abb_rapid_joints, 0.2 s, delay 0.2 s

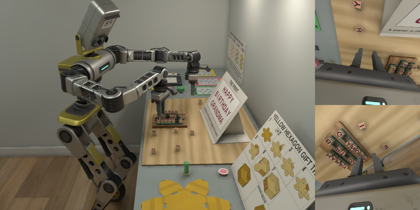R joints 86 27 -80 96 -93 98 78, 445 -79 106, 0 0 -100, -15 -99 0, 28. L joints 81 35 -69 75 -102 102 48, 540 221 105, 0 0 -100, 18 -98 0, 28. Torso joints 357. Base. Camera 873 -1365 790, -30 85 -43, 95 31 -3
T_ROB_R: MoveAbsJ [85.6,26.6,-79.9,96.3,-93.2,98.3,77.6], vmax, fine, tool0;
T_ROB_R: g_MoveTo 28.3;
T_ROB_L: MoveAbsJ [80.6,34.7,-69.4,74.6,-101.9,102.4,47.9], vmax, fine, tool0;
T_ROB_L: g_MoveTo 28.3;
Set_torso [357.1];
Set_base [0.0,0.0,0.0];

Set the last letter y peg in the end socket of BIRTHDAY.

T_ROB_R: MoveAbsJ [85.4,26.2,-80.1,94.2,-93.7,97.9,74.9], vmax, fine, tool0;
T_ROB_L: MoveAbsJ [80.6,34.4,-69.6,72.8,-102.5,101.6,46.3], vmax, fine, tool0;
